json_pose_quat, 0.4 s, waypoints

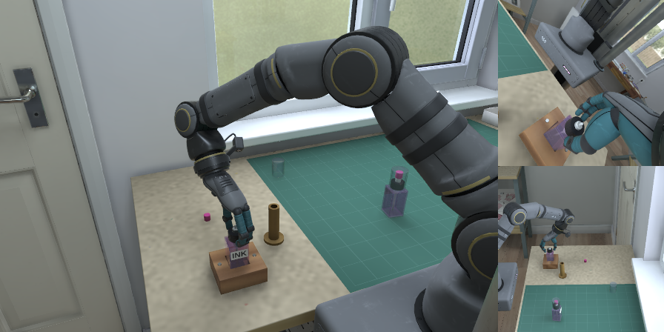R 348 252 101, 0 0 -100, -99 -17 0, 37, tips 13 14 104, 20 64 105, 5 64 105. Base. Camera -165 405 518, 83 -30 -47, -35 -94 -3
{"arm": {"position": [0.348, 0.252, 0.101], "rotation": [0.001, 0.763, -0.646, 0.001], "gripper": 0.037, "thumb": [0.013, 0.014, 0.104], "index": [0.020, 0.064, 0.105], "middle": [0.005, 0.064, 0.105]}, "base": [0.000, 0.000, 0.000]}

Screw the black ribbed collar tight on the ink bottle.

{"arm": {"position": [0.348, 0.253, 0.101], "rotation": [0.004, 0.903, -0.429, 0.004], "gripper": 0.025, "thumb": [0.013, 0.021, 0.104], "index": [0.020, 0.057, 0.105], "middle": [0.005, 0.057, 0.105]}}
